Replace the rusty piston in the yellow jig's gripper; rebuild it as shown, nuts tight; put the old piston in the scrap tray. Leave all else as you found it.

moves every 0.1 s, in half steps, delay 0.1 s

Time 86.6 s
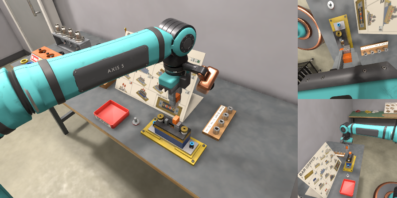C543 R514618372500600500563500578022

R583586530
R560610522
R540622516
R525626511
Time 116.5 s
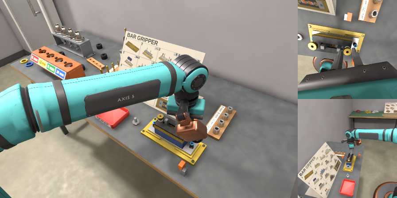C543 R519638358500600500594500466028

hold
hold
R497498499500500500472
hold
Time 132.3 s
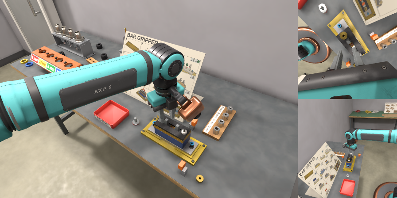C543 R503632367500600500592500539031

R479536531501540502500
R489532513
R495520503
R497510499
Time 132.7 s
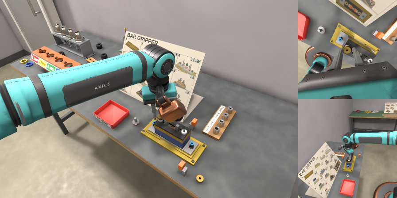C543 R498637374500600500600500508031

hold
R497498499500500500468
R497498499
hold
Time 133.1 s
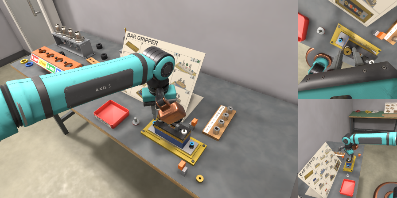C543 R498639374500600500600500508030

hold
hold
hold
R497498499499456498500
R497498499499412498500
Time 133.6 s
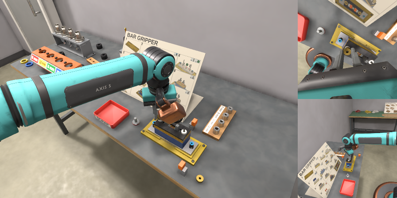C543 R498639374500600500600500508024

R497498499501376497500
R497498499502366499500
R497498499502364499500
R497498499502364499500
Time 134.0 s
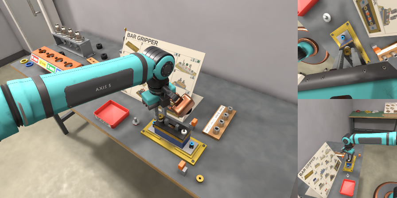C543 R498638374500600500579500561024

R496496498502364499500
R496496498502362499500
R496496498500362500500
R496496498500364500500
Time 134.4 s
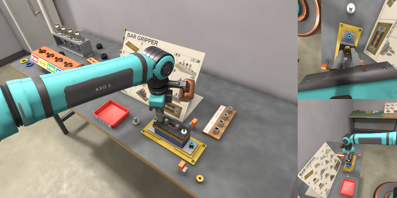C543 R498638374500600500512500599024

R496496498501364502500
R496496498501364502500
R497498499501362502500
R497498499501364502500
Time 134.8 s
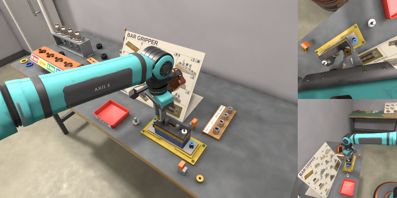C543 R498638374501600500437501578023

R497498499501364502500
R497498499501364502500
R497498499501364502500
R497498499500364500500
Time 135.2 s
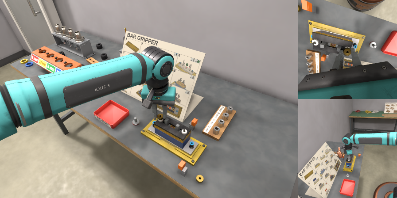C543 R498638374501600500400501509023

R497498499498364501500
R496498500498364501500
R496498500498364501500
R495498499498364501500
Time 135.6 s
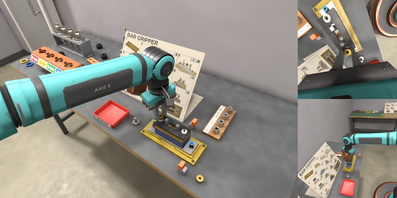C543 R498638374501600500424501435023

R495498499498364501500
R495498499498372501500
R495498499498410501500
R495498499498452501510
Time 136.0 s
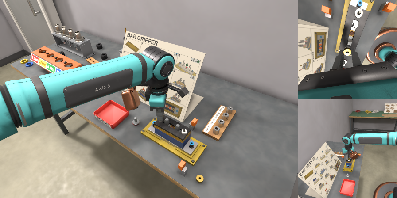C543 R499638374501600501492501400023

R495498499498484501505
R496498498
hold
R499496498500506500500
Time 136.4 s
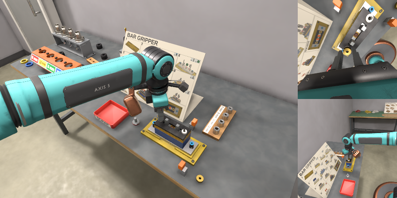C543 R498638374500600500513500401028

R499496498500544500500
R497494499500586500500
R497496499500616500500
R497496499500628500500
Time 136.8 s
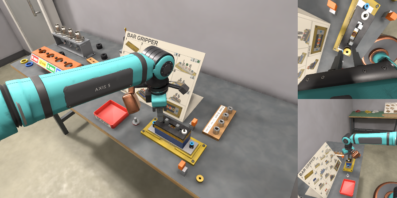C543 R498638374500600500492500400028

R499496498500632500500
R499496498500634500500
R497498499502634499500
R496498498502634499500
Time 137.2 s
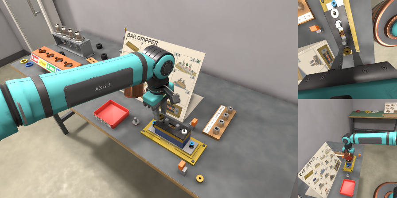C543 R498638374500600500426500433028

R496498498502634499500
R499496498500634500500
R497498499500634500500
R497498499500634500500
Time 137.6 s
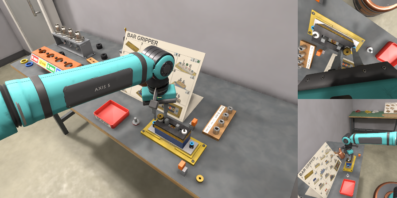C543 R498638374500600500400500505028

R497498499500632500500
R497496499500632500500
R499496498499632498500
R497498499499634498500
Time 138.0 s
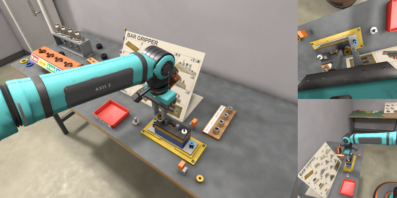C543 R498638374499600500433499574028

R497498499499634498500
R497498499500634500500
R499498498500634500500
R499498498500634500500
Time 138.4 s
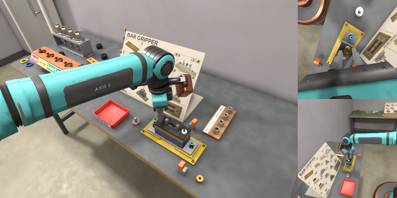C543 R498638374500600500505500600028

R497498499499634498500
R497496499499632498500
R497496499500632500500
R497498499500632500500
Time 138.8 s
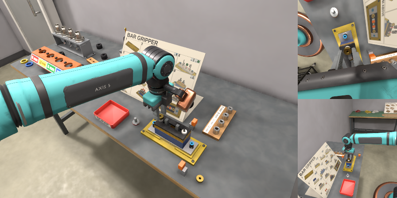C543 R498638374500600500574500567028

R497500499500634500500
R497500499500626500500
R499500498500590500500
R499498498500548500500
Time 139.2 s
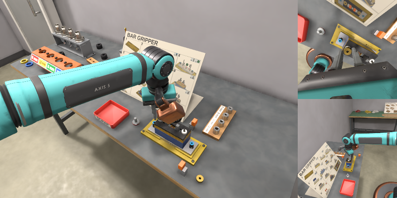C543 R498638374500600500600500497028

hold
hold
hold
R497498499500500500472
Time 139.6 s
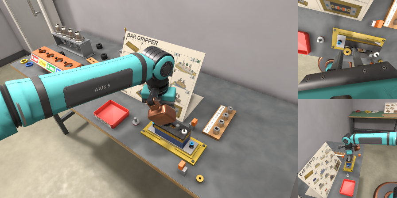C543 R498638374500600500597500476028

hold
hold
hold
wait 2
R497498499500454500500
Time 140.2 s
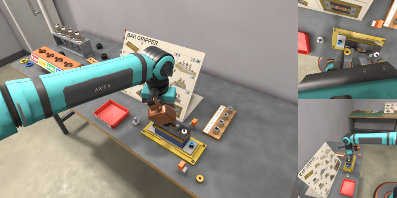C543 R498638374500600500597500476022

R497498499500406500500
R497498499500372500500
R497498499500360500500
R497498499500358500500
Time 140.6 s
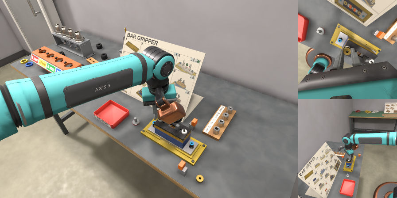C543 R498638374500600500599500517022

R497498499500358500500
R496498498500358500500
R496496498500358500500
R496496498500356500500
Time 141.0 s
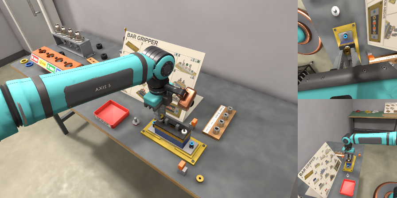C543 R498638374500600500554500584022

R496496498500356500500
R496496498500358500500
R496496498500358500500
R496496498500358500500
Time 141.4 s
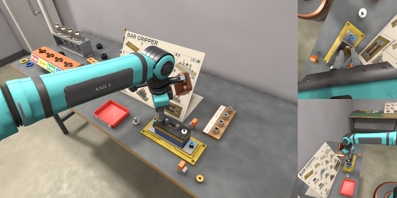C543 R498638374500600500474500596022

R496496498500356500500
R496496498500356500500
R496496498500358500500
R496496498500358500500
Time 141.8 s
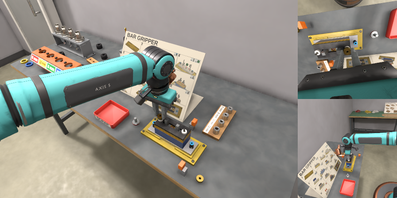C543 R498638374500600500411500545022

R496496498500358500500
R498496497500356500500
R498496497500358500500
R498496497499358498500
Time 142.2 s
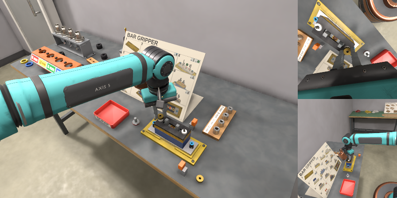C543 R498638374500600501407500464022

R498496497499358498500
R498496497499356498500
R498496497499356498500
R498496497499356498500
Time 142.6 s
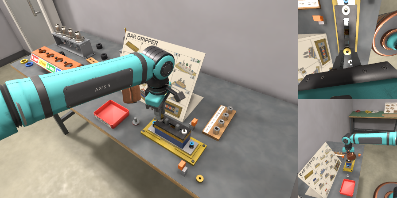C543 R498638374500600501464501407022

R498496497499366498500
R499496498499404498500
R499496498500448500510
R499496498500482500506
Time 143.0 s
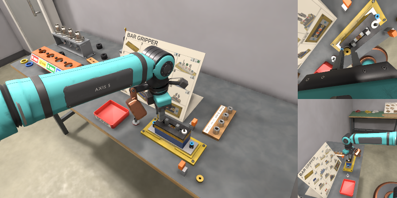C543 R498638374500600500539500408022

hold
hold
R497498499499508498500
R497498499499546498500
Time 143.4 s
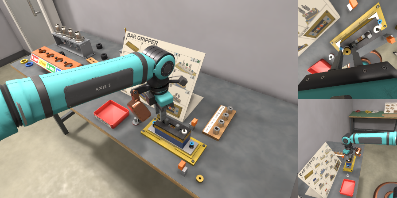C543 R498638374500600500546500411028

R497498499500592500500
R497498499500626500500
R499496498500638500500
R499496498500642500500
